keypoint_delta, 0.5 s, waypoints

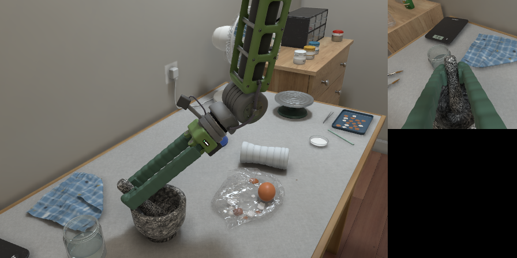R -150 469 573, -78 59 -21, -22 5 97, 23. Camera 592, -1 48 88, 100 3 0

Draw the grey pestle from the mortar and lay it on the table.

R497486499495501524505499479
